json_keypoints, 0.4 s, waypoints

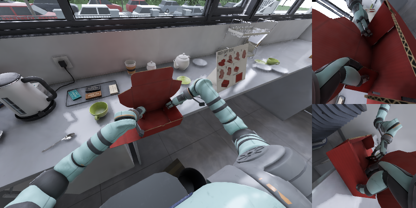R 450 -322 906, 37 2 -93, 4 100 3, 25, tips 13 28 104, 18 66 105, 4 66 105. L 469 -123 888, 32 -2 -95, -58 79 -21, 0, tips 15 -41 102, 19 -51 104, 4 -51 104. Base. Head -25 42. Camera 126 -36 1380, 59 -31 -74, -42 -91 5
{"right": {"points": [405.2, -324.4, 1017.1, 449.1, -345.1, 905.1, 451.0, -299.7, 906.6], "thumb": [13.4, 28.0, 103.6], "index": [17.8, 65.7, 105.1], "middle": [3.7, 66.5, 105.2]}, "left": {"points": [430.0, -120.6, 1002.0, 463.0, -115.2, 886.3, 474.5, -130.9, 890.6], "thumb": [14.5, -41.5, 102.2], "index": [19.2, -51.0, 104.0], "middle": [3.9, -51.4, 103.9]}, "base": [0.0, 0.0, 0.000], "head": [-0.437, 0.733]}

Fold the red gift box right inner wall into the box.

{"right": {"points": [406.3, -325.2, 1018.9, 450.4, -337.6, 907.0, 451.6, -308.9, 908.0], "thumb": [13.4, 33.2, 102.2], "index": [17.8, 58.6, 105.1], "middle": [3.7, 64.9, 104.7]}, "left": {"points": [430.9, -121.8, 997.1, 463.2, -115.7, 881.2, 474.8, -131.5, 885.3], "thumb": [21.5, -60.5, 91.2], "index": [17.2, -32.8, 95.3], "middle": [4.0, -47.3, 102.6]}}
